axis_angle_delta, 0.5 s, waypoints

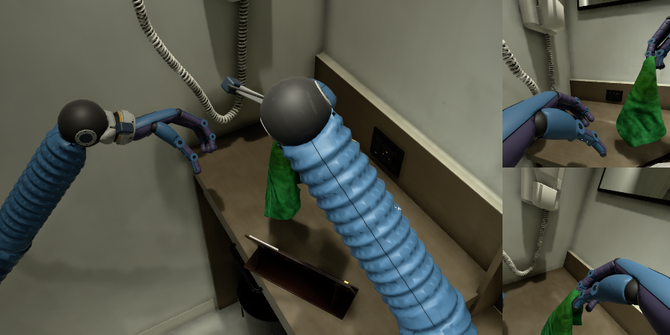R 663 -249 313, 30 34 -89, 92 -36 17, 0, tips 14 35 144, 24 47 143, 6 47 143, -10 42 137. L 670 -68 191, -2 -72 -70, -97 19 -17, 42, tips 15 -13 144, 23 -69 142, 6 -70 142, -10 -70 138. Camera 52 -406 846, 66 25 -71, 31 -95 -5

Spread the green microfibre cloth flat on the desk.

right position: 0.0 0.0 0.0; thumb: 0.2 1.8 -0.2; index: -0.4 -1.1 -0.5; middle: 0.0 -0.6 -0.3; ring: 0.0 0.0 0.0
left position: 0.0 0.0 0.0; gripper: 4.1; thumb: 0.0 0.0 0.0; index: 0.0 0.1 0.0; middle: 0.0 -0.1 0.0; ring: 0.0 0.0 0.0
